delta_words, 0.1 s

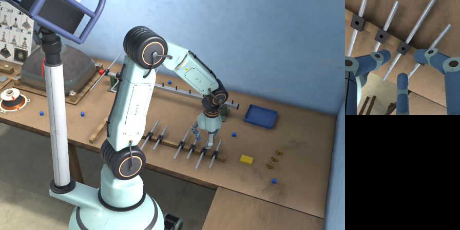R 134 1102 1055, -7 100 4, 92 8 -37, 38, tips 0 -27 146, 23 14 147, -23 14 147. Base. Camera 1915, 0 68 74, 100 0 0

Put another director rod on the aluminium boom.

R right 1 down 14 near 2 tipaway 0 open 1t500500500i500500500m500500500 B500500500
